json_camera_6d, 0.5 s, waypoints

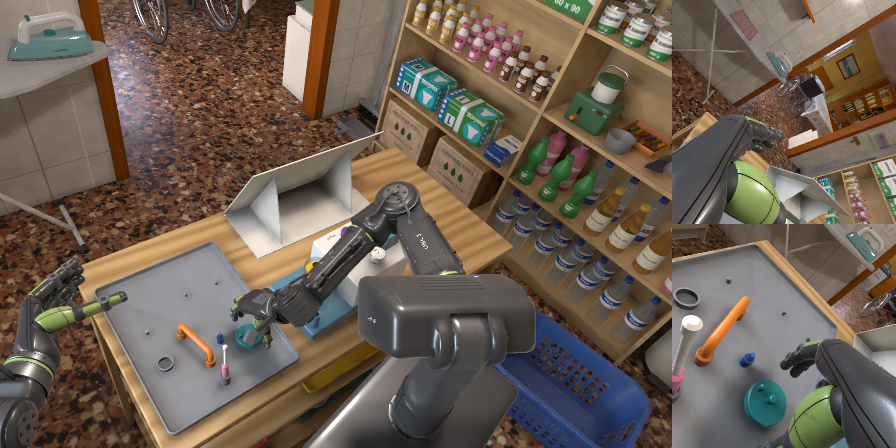R -189 236 1126, -15 68 71, -73 -57 39, 84, tips 15 -3 124, 24 96 125, 6 96 126, -10 40 66, -21 39 60. L -352 85 729, 59 -51 62, 81 32 -50, 96, tips 15 12 123, 21 -106 124, 4 -106 125, -13 -107 122, -28 -104 102. Base. Camera 1060, 15 -69 -71
{"right": {"position": [-0.189, 0.236, 1.126], "rotation": [-0.669, 0.460, -0.584, -0.727, -0.568, 0.385], "gripper": 0.084, "thumb": [0.015, -0.003, 0.124], "index": [0.024, 0.096, 0.125], "middle": [0.006, 0.096, 0.126], "ring": [-0.010, 0.040, 0.066], "little": [-0.021, 0.039, 0.060]}, "left": {"position": [-0.352, 0.085, 0.729], "rotation": [-0.052, -0.796, -0.603, 0.805, 0.324, -0.497], "gripper": 0.096, "thumb": [0.015, 0.012, 0.123], "index": [0.021, -0.106, 0.124], "middle": [0.004, -0.106, 0.125], "ring": [-0.013, -0.107, 0.122], "little": [-0.028, -0.104, 0.102]}, "base": [0.000, 0.000, 0.000]}

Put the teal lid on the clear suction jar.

{"right": {"position": [-0.200, 0.250, 1.159], "rotation": [-0.668, 0.461, -0.584, -0.728, -0.567, 0.385], "gripper": 0.084, "thumb": [0.015, -0.003, 0.124], "index": [0.024, 0.097, 0.126], "middle": [0.006, 0.096, 0.126], "ring": [-0.010, 0.040, 0.066], "little": [-0.021, 0.039, 0.060]}, "left": {"position": [-0.352, 0.085, 0.729], "rotation": [-0.051, -0.796, -0.603, 0.805, 0.324, -0.497], "gripper": 0.096, "thumb": [0.015, 0.012, 0.123], "index": [0.021, -0.106, 0.124], "middle": [0.004, -0.106, 0.125], "ring": [-0.013, -0.107, 0.122], "little": [-0.028, -0.104, 0.102]}, "base": [0.000, 0.000, 0.000]}
